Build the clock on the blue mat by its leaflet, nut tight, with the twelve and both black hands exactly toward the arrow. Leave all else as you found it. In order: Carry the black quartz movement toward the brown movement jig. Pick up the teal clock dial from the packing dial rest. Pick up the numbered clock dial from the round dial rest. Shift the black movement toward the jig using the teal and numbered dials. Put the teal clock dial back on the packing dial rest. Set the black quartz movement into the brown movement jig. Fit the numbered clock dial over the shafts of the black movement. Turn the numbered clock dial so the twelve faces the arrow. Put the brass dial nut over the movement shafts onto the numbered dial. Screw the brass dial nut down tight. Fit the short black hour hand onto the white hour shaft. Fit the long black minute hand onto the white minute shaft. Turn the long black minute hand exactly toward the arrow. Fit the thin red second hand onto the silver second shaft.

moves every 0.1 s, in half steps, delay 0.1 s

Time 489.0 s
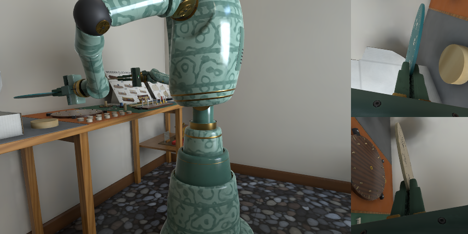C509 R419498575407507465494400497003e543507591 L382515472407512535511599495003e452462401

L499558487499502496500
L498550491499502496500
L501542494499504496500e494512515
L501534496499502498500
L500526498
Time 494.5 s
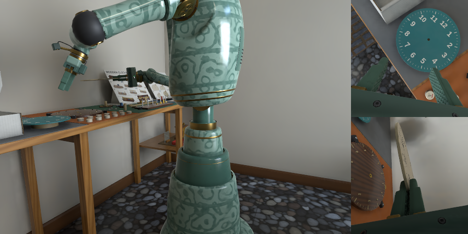C509 R414498566407507465494400497003e537509583 L392510473461591485470503595071e444465416

L506512516510486492500
hold
hold
L500500498
hold
B500496497
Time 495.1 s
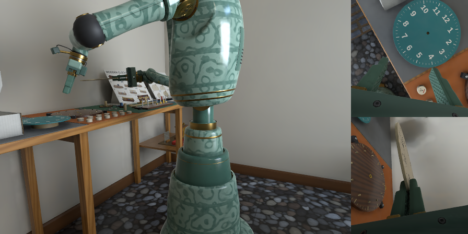C509 R414498566407507465494400497003e537509583 L393512475465593486464500593071e444466417

B501488492
B501479487
B501470482
B501463476
B501456472
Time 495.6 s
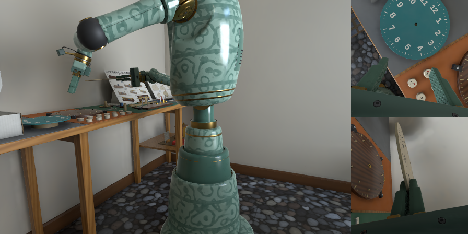C509 R419498581405507469494400498003e544509595 L394512492465593488469500595071e442466435

B501451469
B501446466
B501442463
B501439461
B501438460
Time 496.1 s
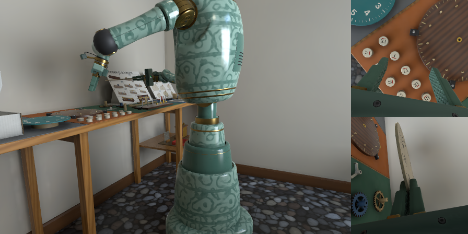C509 R438498623402507482494400498003e565509621 L401512537463593493481500598071e442466476

B501438460
R500498498 B501439461
B501442463
B501446466
L500498498 B501451469
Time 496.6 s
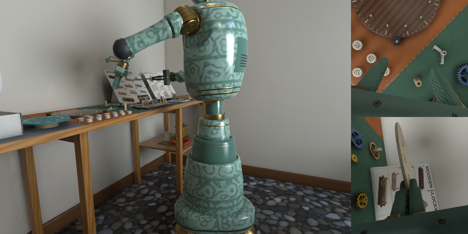C509 R468498671400507497493400500003e590509647 L419512592463593498497501600071e448466520

B501457473
B501464477
B501472482
B501480487
B501488492
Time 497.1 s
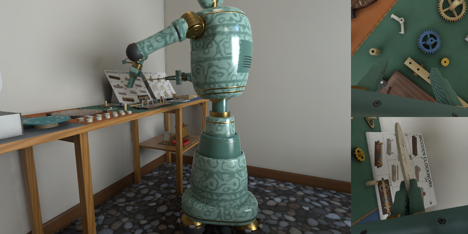C509 R485498692400506505494400500003e606509659 L430511617462593501504501600071e454465545

B501495496
B503495496
B506490492
B510483487
B514476482
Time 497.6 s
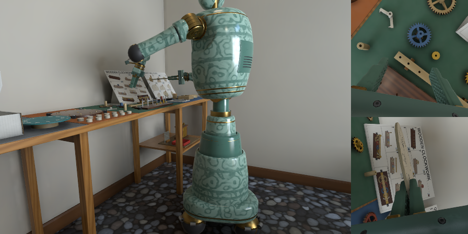C509 R490498700401507508493400500003e609509664 L433511628463593503507500600071e454465554

B518470477
B521465473
B523461470
B525457467
B526453464
